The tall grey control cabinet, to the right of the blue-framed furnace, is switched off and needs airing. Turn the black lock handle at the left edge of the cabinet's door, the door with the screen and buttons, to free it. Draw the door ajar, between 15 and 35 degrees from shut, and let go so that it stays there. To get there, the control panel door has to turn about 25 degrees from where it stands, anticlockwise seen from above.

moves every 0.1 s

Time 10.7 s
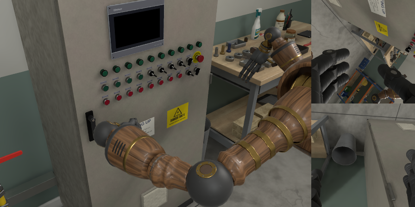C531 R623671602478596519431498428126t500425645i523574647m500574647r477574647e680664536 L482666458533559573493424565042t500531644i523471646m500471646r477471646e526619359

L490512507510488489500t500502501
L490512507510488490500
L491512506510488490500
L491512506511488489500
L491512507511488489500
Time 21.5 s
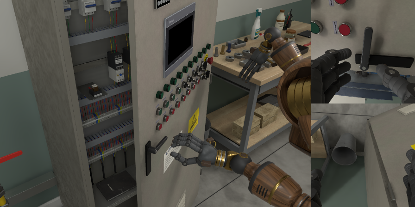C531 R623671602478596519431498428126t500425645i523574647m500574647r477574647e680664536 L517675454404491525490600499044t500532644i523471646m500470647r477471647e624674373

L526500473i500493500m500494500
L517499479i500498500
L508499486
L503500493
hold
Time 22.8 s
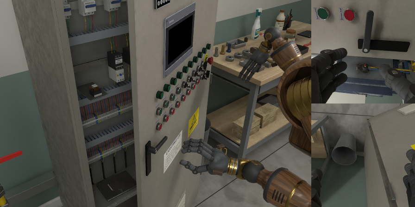C531 R623671602478596519431498428126t500425645i523574647m500574647r477574647e680664536 L524675446404490525490599499050t500535644i523467647m500467647r477467646e632666364

done
